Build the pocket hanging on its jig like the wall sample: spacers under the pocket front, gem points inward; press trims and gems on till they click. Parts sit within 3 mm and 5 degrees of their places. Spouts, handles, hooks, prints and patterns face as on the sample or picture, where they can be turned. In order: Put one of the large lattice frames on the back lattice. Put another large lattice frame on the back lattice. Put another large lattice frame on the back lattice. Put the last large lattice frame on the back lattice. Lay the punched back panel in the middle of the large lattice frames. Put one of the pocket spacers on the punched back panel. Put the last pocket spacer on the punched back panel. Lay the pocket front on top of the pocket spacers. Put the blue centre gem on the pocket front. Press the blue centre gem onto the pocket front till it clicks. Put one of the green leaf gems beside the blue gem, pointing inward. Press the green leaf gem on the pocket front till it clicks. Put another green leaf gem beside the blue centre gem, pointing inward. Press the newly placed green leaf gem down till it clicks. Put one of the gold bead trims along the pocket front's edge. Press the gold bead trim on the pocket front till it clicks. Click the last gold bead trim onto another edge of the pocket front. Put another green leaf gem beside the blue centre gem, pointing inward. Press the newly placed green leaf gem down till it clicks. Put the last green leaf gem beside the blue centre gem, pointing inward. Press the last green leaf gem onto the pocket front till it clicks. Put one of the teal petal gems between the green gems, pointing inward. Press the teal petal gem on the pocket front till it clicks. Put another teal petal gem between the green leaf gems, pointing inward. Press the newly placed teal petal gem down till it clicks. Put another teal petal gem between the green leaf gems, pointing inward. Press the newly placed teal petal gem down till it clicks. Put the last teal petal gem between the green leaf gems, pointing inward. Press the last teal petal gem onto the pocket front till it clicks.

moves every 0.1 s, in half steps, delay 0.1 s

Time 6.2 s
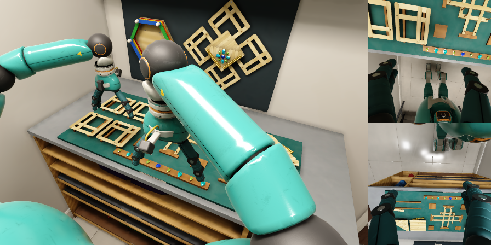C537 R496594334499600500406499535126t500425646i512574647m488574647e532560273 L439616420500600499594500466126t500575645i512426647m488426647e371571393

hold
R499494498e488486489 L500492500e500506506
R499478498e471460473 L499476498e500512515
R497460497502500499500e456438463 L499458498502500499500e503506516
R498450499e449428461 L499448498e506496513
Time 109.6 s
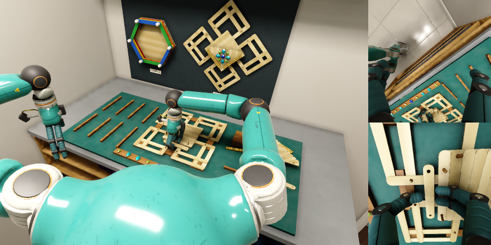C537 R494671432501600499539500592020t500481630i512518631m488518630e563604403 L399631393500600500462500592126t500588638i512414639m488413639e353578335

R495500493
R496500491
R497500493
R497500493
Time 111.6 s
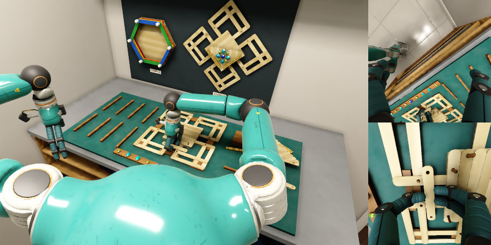C537 R493672429501600499539501592013t500485629i512515630m488515630e562605403 L399631393500600500462500592126t500588638i512414639m488413639e353578335

Ri500498499
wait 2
R500494500
R500486500
R500476500m500498499
R501470502i500497499m500497499
R503476514499502498500
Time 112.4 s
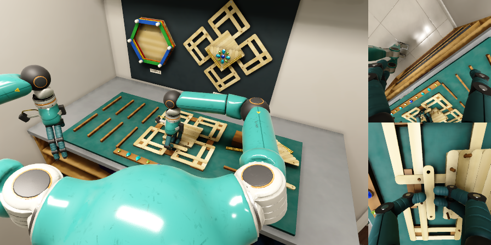C537 R493669429501600499539500592012t500485629i512515630m488515630e563603403 L399631393500600500462500592126t500588638i512414639m488413639e353578335

R509486527498502496500t500503498
R511494532498502496500
R511498532
R509500527499502498500
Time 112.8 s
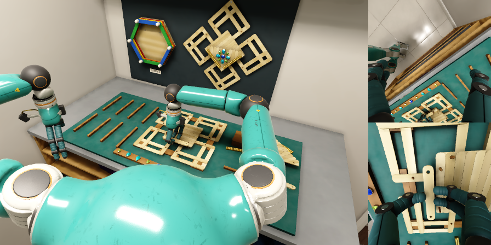C537 R495666434503600498541500591012t500485629i512514630m488514630e561602403 L399631393500600500462500592126t500588638i512414639m488413639e353578335

R506500519
R502500510
R502500504
hold
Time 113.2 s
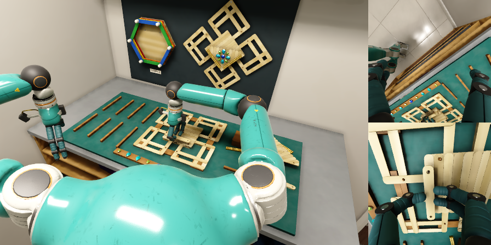C537 R496666438504600498541501591012t500485629i512514630m488514630e560602403 L399631393500600500462500592126t500588638i512414639m488413639e353578335

hold
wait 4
R502502499503500501500
hold
R502502499
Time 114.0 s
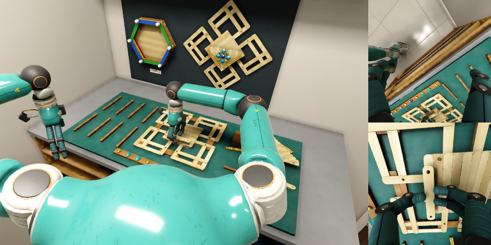C537 R496666438503600499541500591012t500485629i512514630m488514630e560602403 L399631393500600500462500592126t500588638i512414639m488413639e353578335

R500506500
R500510500
R500510500
R500510500
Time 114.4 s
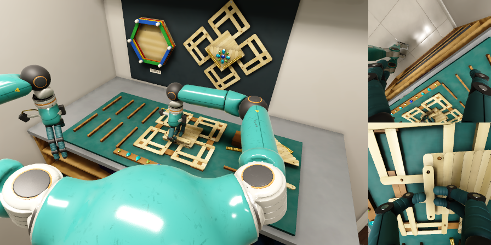C537 R496667438503600499541500591012t500485629i512514630m488514630e561603403 L399631393500600500462500592126t500588638i512414639m488413639e353578335

R500510500
R500510500
R500510500
R500510500
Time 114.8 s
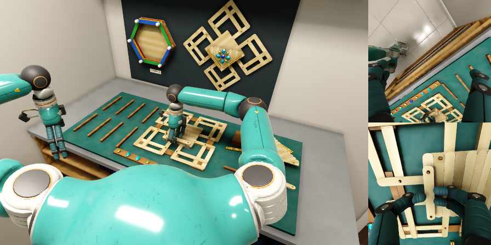C537 R496669438503600499541500591012t500485629i512514630m488514630e561604403 L399631393500600500462500592126t500588638i512414639m488413639e353578335

R500508500
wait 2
R500500500
Rt500503499i500498500
R500498500t500501500i500499500m500499500
Rt500499500i500501500m500501500
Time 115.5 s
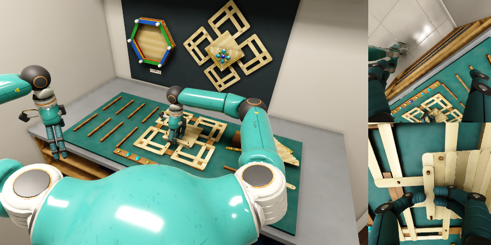C537 R496671438503600499541500591012t500485629i512514630m488514630e561605403 L399631393500600500462500592126t500588638i512414639m488413639e353578335

Rt500497500i500502500m500502500
Rt500496500i500504500m500504500
Rt500494500i500506500m500506500
hold
hold
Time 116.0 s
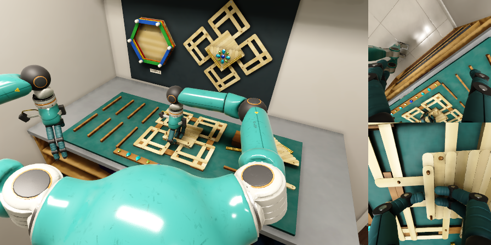C537 R496670438503600499541500591019t500481629i512518630m488518630e561604403 L399631393500600500462500592126t500588638i512414639m488413639e353578335

hold
hold
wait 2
R500492500
R500482500e500484500
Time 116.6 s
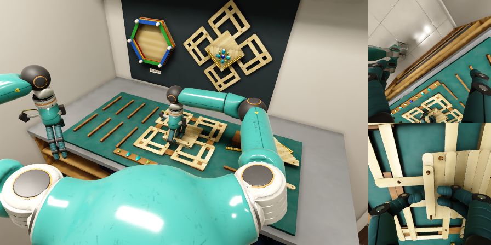C537 R496670438503600499541500591025t500479629i512521630m488521630e561604403 L399631393500600500462500592126t500588638i512414639m488413639e353578335

R500464500e502474499
R500448500
R500442500
R499444498
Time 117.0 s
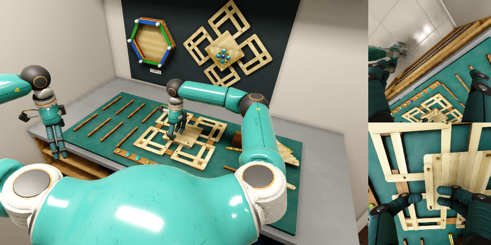C537 R497661438503600499541500591025t500479629i512521630m488521630e561600403 L399631393500600500462500592126t500588638i512414639m488413639e353578335

R499458498
R500474500
R500488500
hold
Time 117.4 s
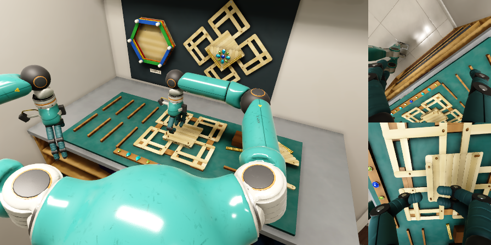C537 R496653438503600499541500591025t500479629i512521630m488521630e561595403 L399631393500600500462500592126t500588638i512414639m488413639e353578335

R500500500
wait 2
B501503495
B502509487
B503516477
R496502502500498500500 B504522469
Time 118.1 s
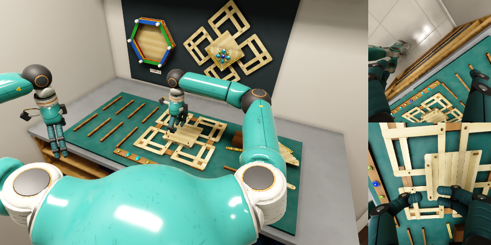C537 R498653438503600499543500590025t500479629i512521630m488521630e561595402 L399630395500600500464500593126t500588638i512414639m488413639e352578338

B505526461
R500500500 B506530455
B506532452
B507534450
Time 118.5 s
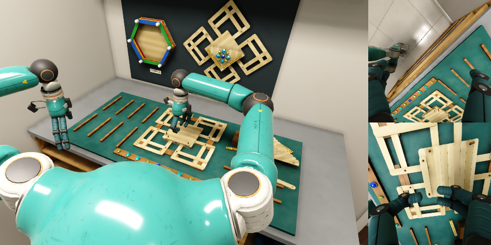C537 R502653438503600499552500585025t500479629i512521630m488521630e561595395 L399631406500600500474500597126t500588638i512414639m488413639e346578354

B507535449
B507534450
B507531454
B506527459
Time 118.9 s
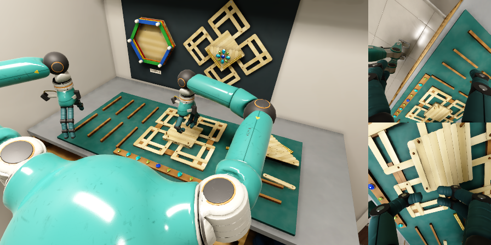C537 R508653437503600498565500576025t500479629i512521630m488521630e560595385 L401631422500600500489500599126t500588638i512414639m488413639e341578378

B504523465
B503518473
B502512482
B501506491
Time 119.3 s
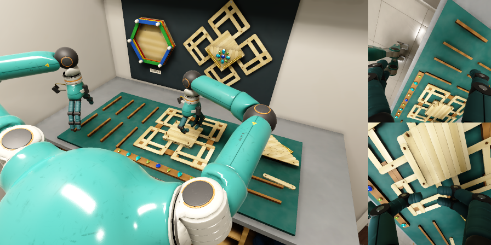C537 R512653436502600498572500569025t500479629i512521630m488521630e558595379 L404631431500600500499500600126t500588638i512414639m488413639e340578396

hold
hold
hold
hold
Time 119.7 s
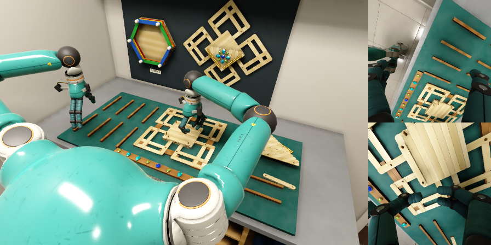C537 R513653436502600498574500568025t500479629i512521630m488521630e558595378 L405631433500600500502500600126t500588638i512414639m488413639e340578398

R500490500
R503482497t500499500i500501500m500501500
R518478490500498500500
R538484478
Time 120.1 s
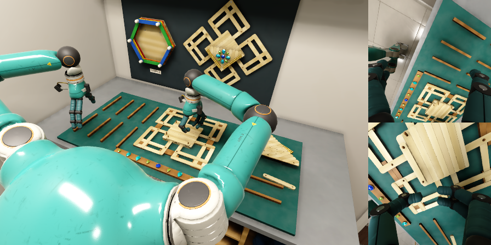C537 R513651436502600498574500568025t500478629i512521630m488521630e558594377 L405631434500600500502500600126t500588638i512414639m488413639e340578398

R565494465500496500500
R586506452500492500500
R597512446500492500500
R598514445500492500500e565498424
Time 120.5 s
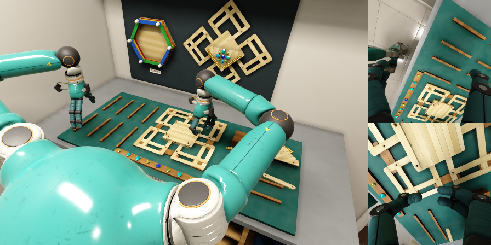C537 R526650429502600498571499570027t500478629i512522630m488522630e569594369 L405631434500600500502500600126t500588638i512414639m488413639e340578398

R598514445500490500500e561494417
R598512445500488500500e554496416
R600514446499488501500e544496420
R598512448500490500500
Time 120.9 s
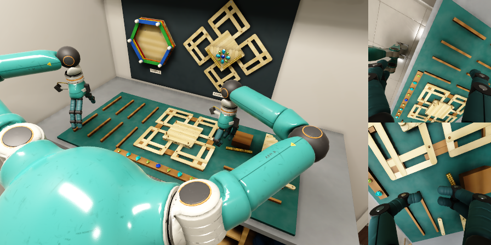C537 R547653416502600499566499575027t500478629i512522630m488522630e582594351 L405631434500600500502500600126t500588638i512414639m488413639e340578398

R600512446500490500500
R600512446500488500500
R600512446500488500500
R597512446500490500500
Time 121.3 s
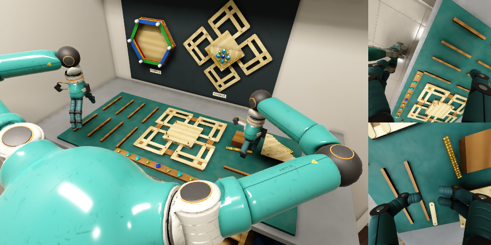C537 R569655405501600499559500581027t500478629i512522630m488522630e589592333 L405631434500600500502500600126t500588638i512414639m488413639e340578398

R597512446500490500500
R598512448501492499500
R593514451501494499500
R583516455500494500500
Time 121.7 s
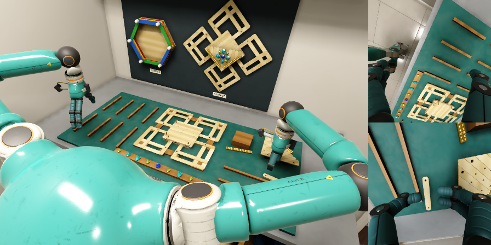C537 R591658393501600499553500585027t500478629i512522630m488522630e592591318 L405631434500600500502500600126t500588638i512414639m488413639e340578398

R560528467
R538538481
R518534490500498497500
R506526497
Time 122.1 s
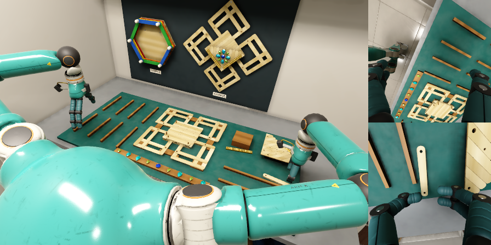C537 R604664385500600499551500586027t500478629i512522630m488522630e592591313 L405631433500600500502500600126t500588638i512414639m488413639e340578398

R500514500500500500500
hold
hold
hold
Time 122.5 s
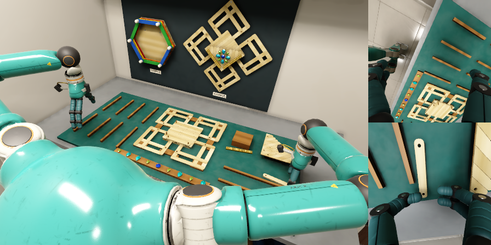C537 R605667385501600499550500587027t500478629i512522630m488522630e592592313 L405631434500600500502500600126t500588638i512414639m488413639e340578398

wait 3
R496506493
R491512486501500501500
R491518486
R494518489
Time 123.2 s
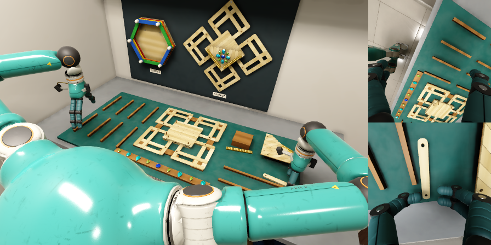C537 R604669383500600500550500587027t500478629i512522630m488522630e592592311 L405631434500600500502500600126t500588638i512414639m488413639e340578398

R497512494500502500500
hold
hold
R500500500
R500504500
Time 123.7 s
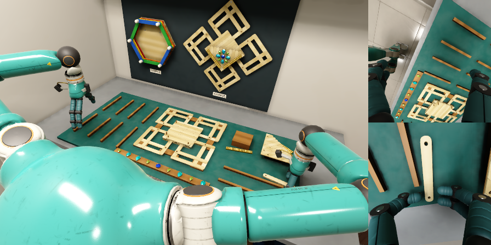C537 R603671382500600500551500586027t500478629i512522630m488522630e592592310 L405631434500600500502500600126t500588638i512414639m488413639e340578398

R501508501
R501510501e499496504
R499510501501498501500
R499508501
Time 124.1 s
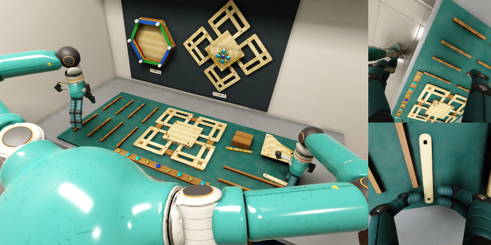C537 R603673382500600500551500586027t500478629i512522630m488522630e592592311 L405631434500600500502500600126t500588638i512414639m488413639e340578398

R501508499
R500510500
R500510500
R500510500
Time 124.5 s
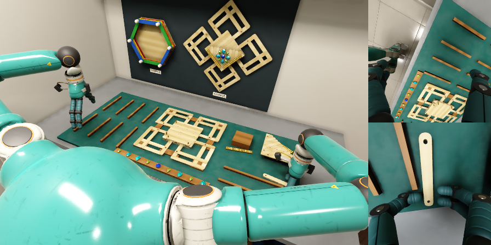C537 R603675382500600501550500587027t500478629i512522630m488522630e592592311 L405631434500600500502500600126t500588638i512414639m488413639e340578398

R500510500
R500500500
Rm500500501
Rt500499502
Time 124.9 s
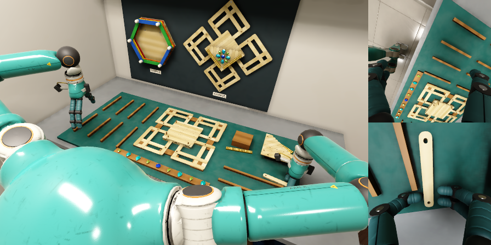C537 R603675382500600500550500587027t500478629i512522630m488522630e592592311 L405631433500600500502500600126t500588638i512414639m488413639e340578398

Rt500500501
hold
Rt500499501
hold
R500500500499502499500
Rt500504501i500495501m500495500
R500500500t500505500
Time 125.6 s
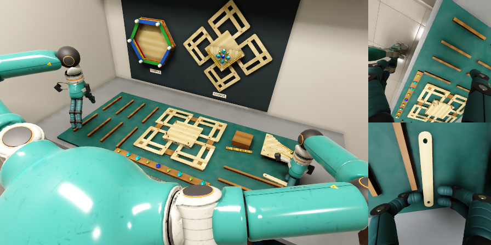C537 R603675382500600500551500586027t500477630i512522630m488522631e592592311 L405631434500600500502500600126t500588638i512414639m488413639e340578398

Ri500495500m500495500
R500500500t500503500i500494500m500495500
Rt500503500i500494500m500495500
Rm500495500
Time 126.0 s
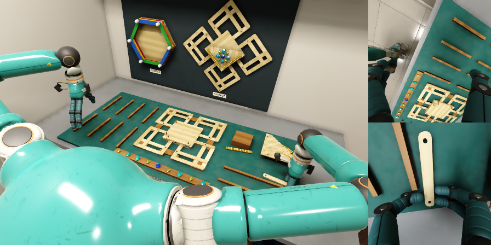C537 R603675382500600500551500586017t500482630i512516631m488517631e592592312 L405631434500600500502500600126t500588638i512414639m488413639e340578398

Rt500498500i500499500m500495500
Rt500501499i500498499m500499499
Rt500503497i500497498m500498498
hold
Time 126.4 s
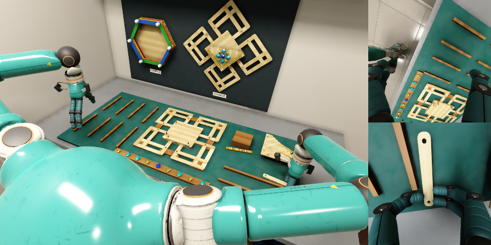C537 R603675382500600500551500586015t500481630i512513631m488513631e592592311 L405631434500600500502500600126t500588638i512414639m488413639e340578398

Rt500505497i500496498m500497498
Rt500504499i500497499m500498499
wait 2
R500496500t500503499
R500490500
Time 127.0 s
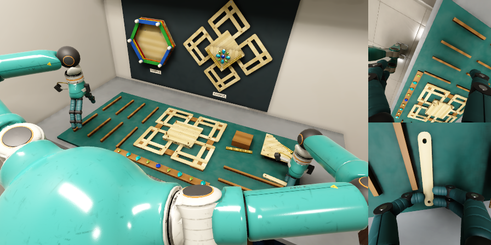C537 R603675382500600500551500586012t500483629i512513631m488513630e592592311 L405631433500600500502500600126t500588638i512414639m488413639e340578398

R500480500
R500474500t500504498i500496498m500497499
R500476500
R500482500
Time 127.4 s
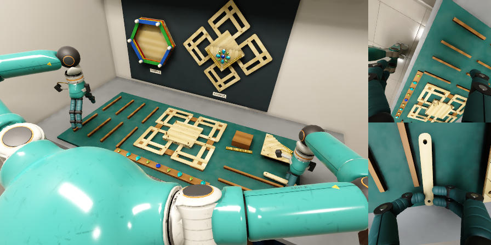C537 R603670382500600500551500586012t500483629i512513631m488513630e592591311 L405631434500600500502500600126t500588638i512414639m488413639e340578398

R500490500499500501500
hold
hold
hold
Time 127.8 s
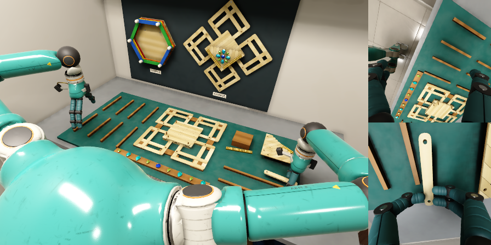C537 R603668382500600499551501586012t500483629i512512631m488513630e592590310 L405631434500600500502500600126t500588638i512414639m488413639e340578398

R500490500
R500478500
R497458500500504500500
R490446504500510500500
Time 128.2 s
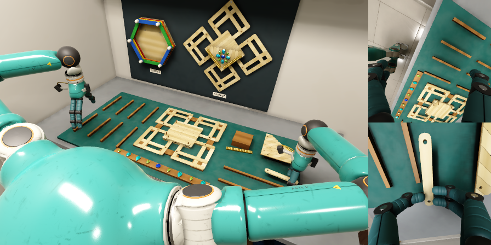C537 R603665382500600499551501586012t500483629i512512631m488513630e592590310 L405631434500600500502500600126t500588638i512414639m488413639e340578398

R461456523500518500500
R428476542500524500500
R410490555500526503500
R405498558500530503500e498510554
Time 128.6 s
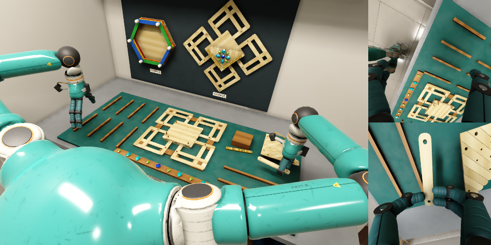C537 R595657387500600500561500579012t500483629i512512631m488513630e592589313 L405631433500600500502500600126t500588638i512414639m488413639e340578398

R403500557500532500500e495510565
R402500558500534500500e493512571
R402500558500538503500
R403502557500538503500
